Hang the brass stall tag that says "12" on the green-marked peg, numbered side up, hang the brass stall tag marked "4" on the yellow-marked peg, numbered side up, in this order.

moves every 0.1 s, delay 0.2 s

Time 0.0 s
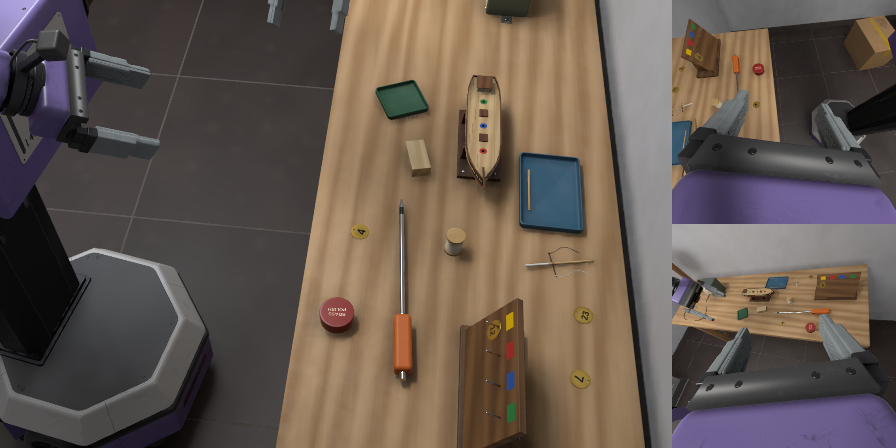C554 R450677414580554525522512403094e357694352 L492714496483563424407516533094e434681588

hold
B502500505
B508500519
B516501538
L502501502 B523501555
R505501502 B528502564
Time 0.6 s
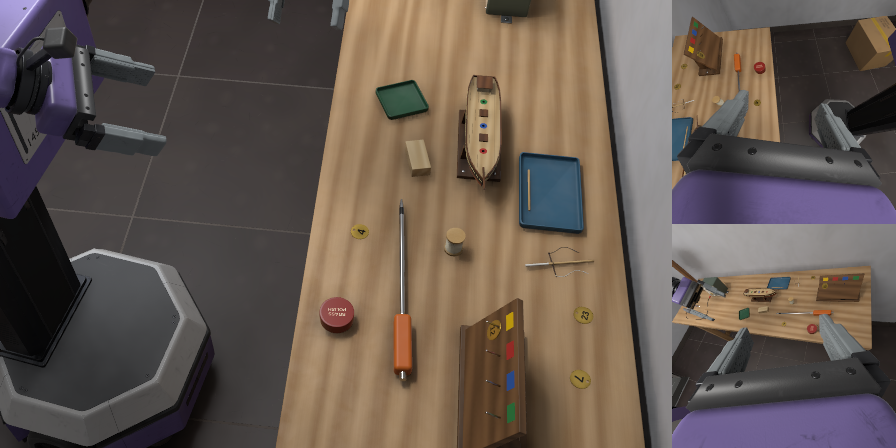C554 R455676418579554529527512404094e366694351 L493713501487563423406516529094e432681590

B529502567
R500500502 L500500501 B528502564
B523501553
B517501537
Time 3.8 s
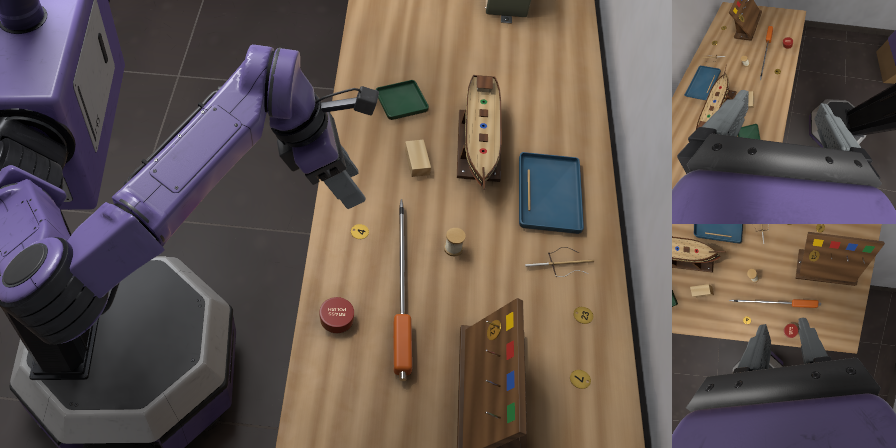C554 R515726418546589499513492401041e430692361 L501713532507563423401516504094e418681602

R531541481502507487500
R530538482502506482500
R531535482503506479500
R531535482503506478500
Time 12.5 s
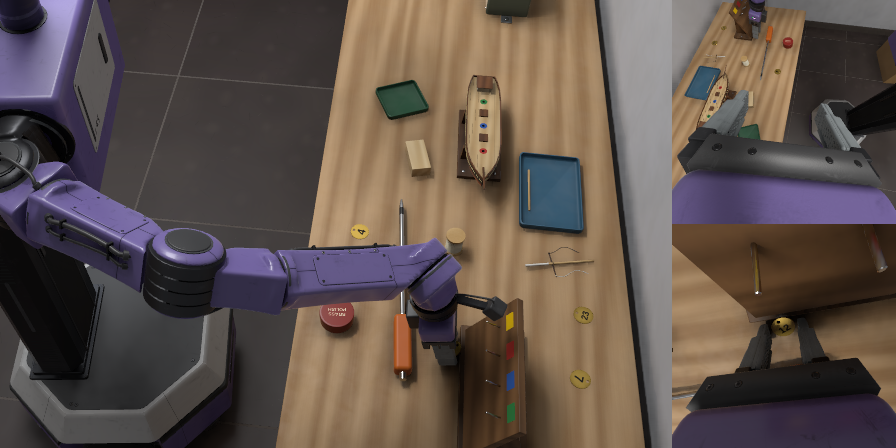C554 R550793400524597498489501401039e459712382 L501713532507563423401516504094e418681602

hold
R500500500500500500497
R500500500500500500496
hold
R500500500500500500497
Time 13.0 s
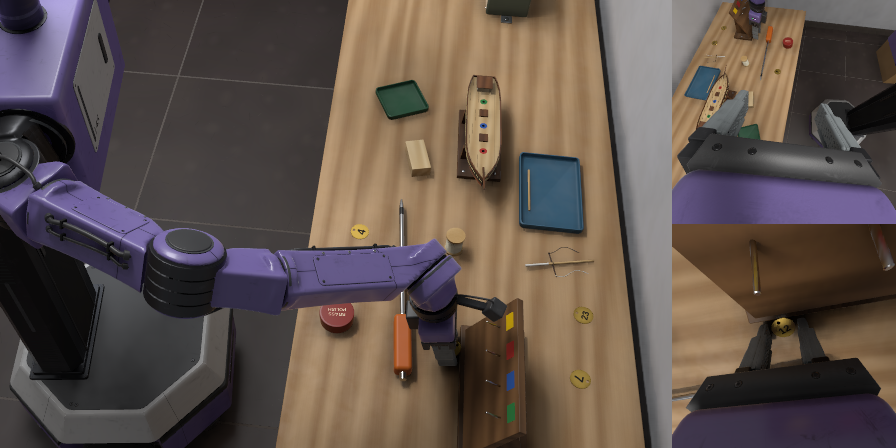C554 R550793400524597498489500401034e459712382 L501713532507563423401516504094e418681602

hold
R500500500500500500497
hold
hold
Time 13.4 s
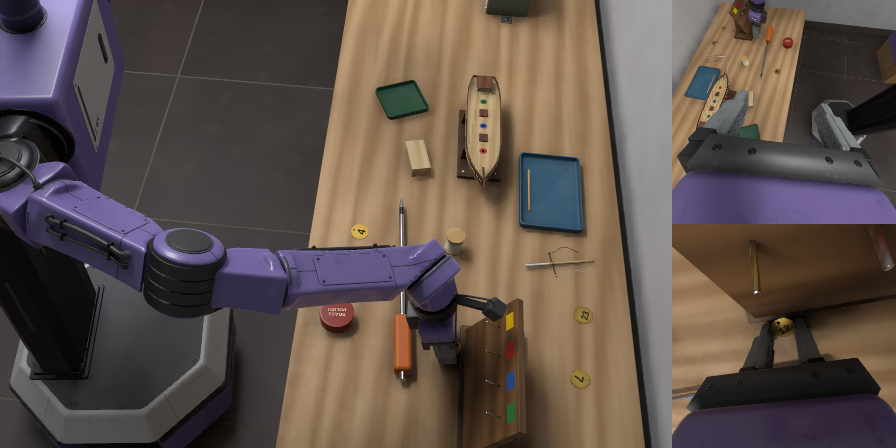C554 R550793400524597498489500401032e459712382 L501713532507563423401516504094e418681602

R500500500500500500496
R500500500500500500509
hold
hold
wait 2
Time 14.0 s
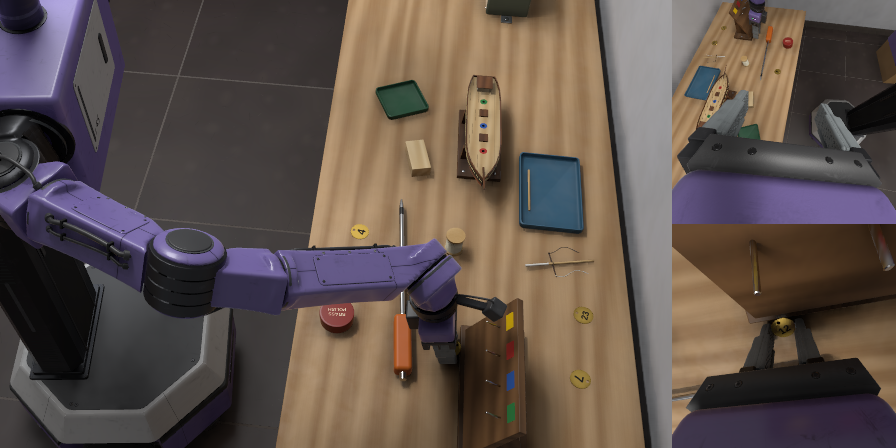C554 R550793400524597498489500401032e459712382 L501713532507563423401516504094e418681602

R498492499500500500506
R496485499
R495479496500501495500
R494478494500502491500
R493475490501504485500
R492472486502504482500e467487465
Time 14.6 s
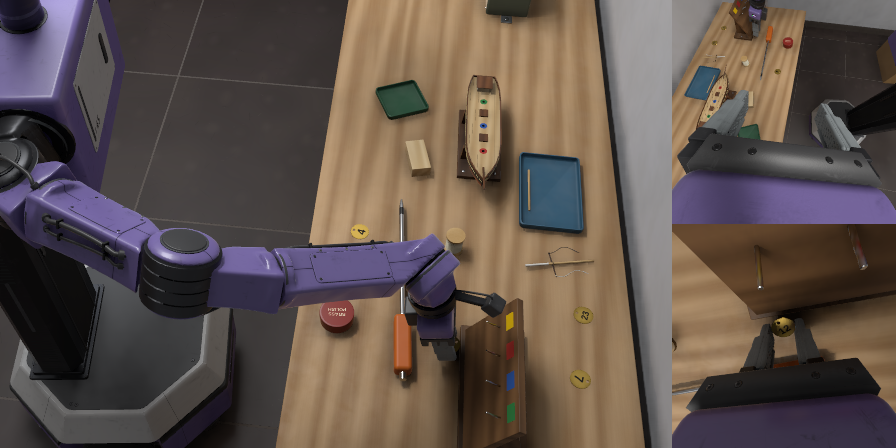C554 R549788399527596497489500401031e455708378 L501714532507563422401516504094e418681602

R492472480502505479500e463493463
R494474475502504479500
R498478468501504479500
R501481461501504479500
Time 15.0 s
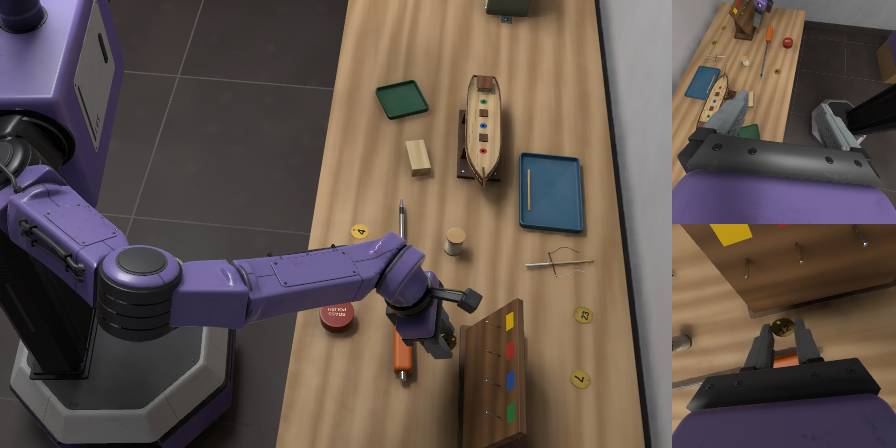C554 R546777392551586497483506402031e443704365 L501713532507563422401516504094e418681602

R503484455501505479500
R503486451502505478500
R504487451502505479500
R504488454501504480500
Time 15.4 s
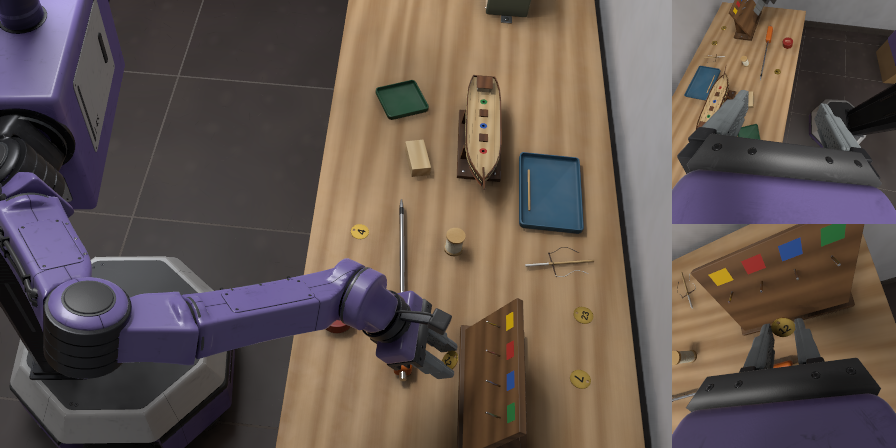C554 R546771377571570494480512403031e431708357 L501714532507563422401516504094e418681602

R508493465500503485500
R512499476500502490500
R515505487500501495500
R515507494
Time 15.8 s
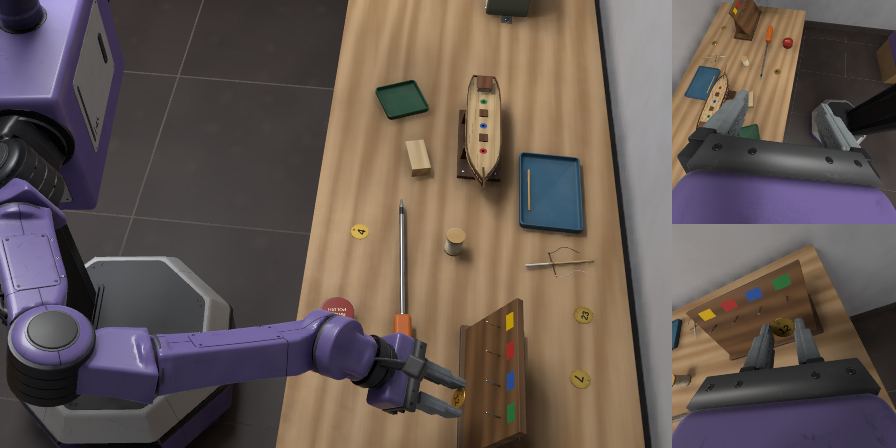C554 R548768365583556492479517404031e425712354 L501713532507563423401516504094e418681602

R510505498
R505502499
hold
hold
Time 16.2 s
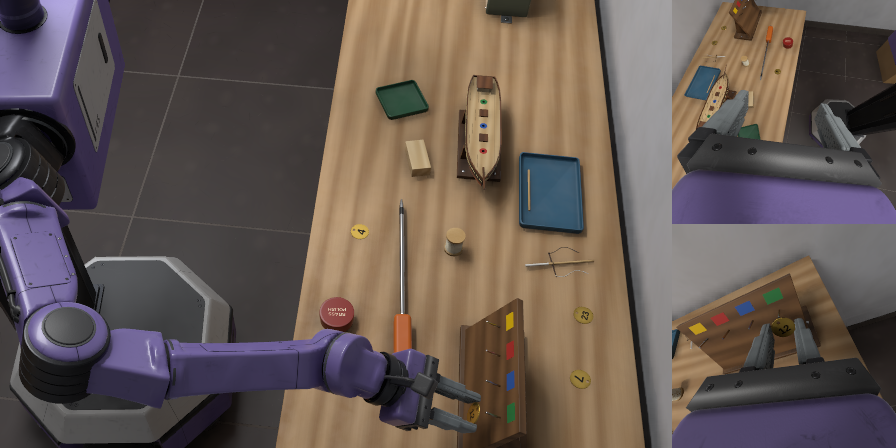C554 R553770362584553492479518404031e429712355 L501714532507563423401516504094e418681602

hold
R502502500
R504503500
R505504500
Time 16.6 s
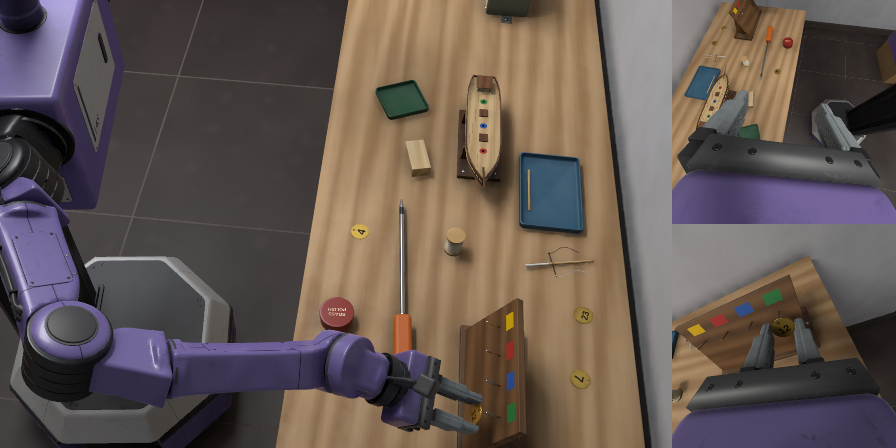C554 R553770362584553492479518404031e429712355 L501713532507563423401516504094e418681602

R504503499
R504502500
R504502500
R504502500
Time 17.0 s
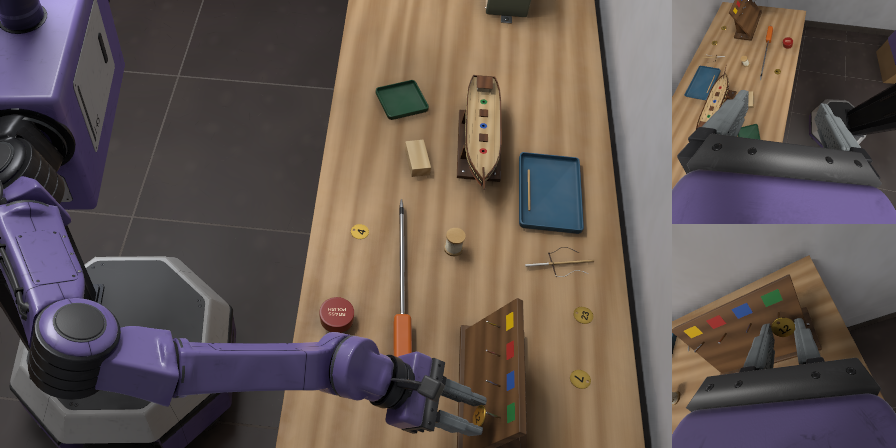C554 R555771362584553492479518404031e431712356 L501713532507563423401516504094e418681602

R503502499
hold
R501500500
hold
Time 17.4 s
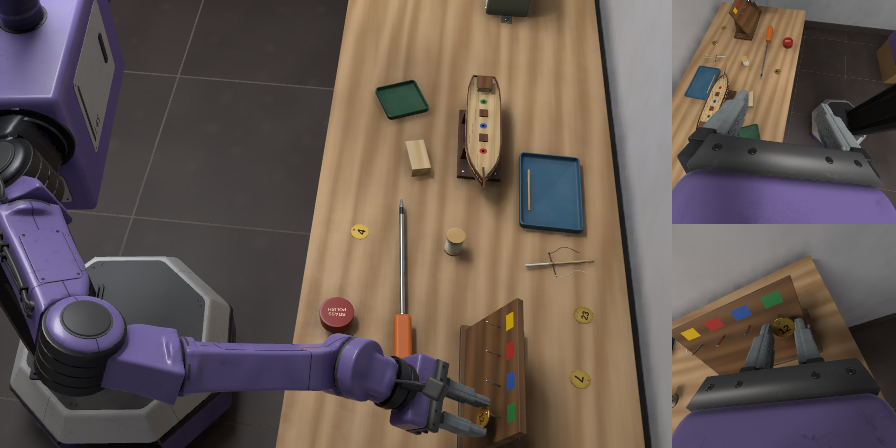C554 R556772362584553492479518404031e432712357 L501713532507563423401516504094e418681602

R500500500
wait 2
R504502500
R507504500
R509505500e510504505
R508505499500500500510
